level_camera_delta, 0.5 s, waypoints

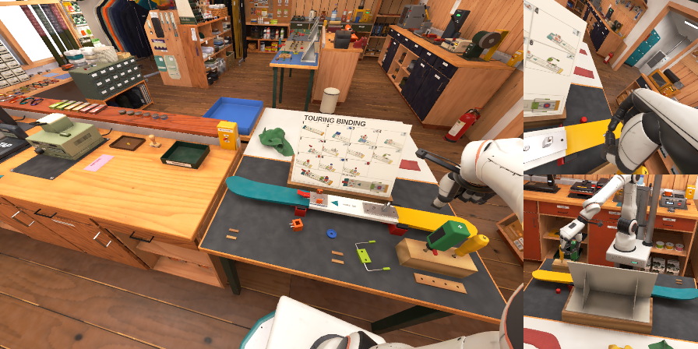R 575 494 373, 8 100 -1, 82 -6 56, 0, tips 25 53 155, 26 78 157, 9 63 91, -15 59 81, -31 59 74. Base. Camera 700, 0 70 71, 100 0 0

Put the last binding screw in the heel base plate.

R452592548502487502500t501504498i501497498m500499501r500500500l501500500 B500500500
